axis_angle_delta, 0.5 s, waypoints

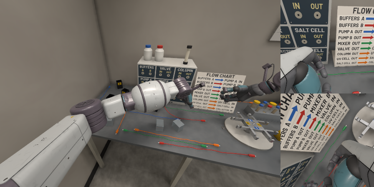R 696 -528 1044, 39 86 -32, 24 -43 -87, 7, tips 24 39 133, 26 78 136, 8 54 93. L 731 -383 939, -17 -50 -85, -99 9 14, 6, tips 24 -39 133, 26 -77 135, 8 -54 93. Base. Camera 222 -7 1413, 81 -6 -58, -7 -100 0

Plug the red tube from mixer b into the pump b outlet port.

right position: 0.0 0.1 -0.1; rotation: -0.59 -0.21 -0.78 0.1; gripper: 0.7; thumb: 0.0 -0.1 0.0; index: 0.0 0.0 0.0; middle: 0.0 0.0 -0.1
left position: -2.6 -8.9 -8.5; rotation: 0.15 -0.99 0.03 5.8; gripper: 0.6; thumb: 0.0 0.0 0.0; index: 0.0 0.0 0.0; middle: 0.0 0.0 0.0
base: 0.0 0.0 0.0
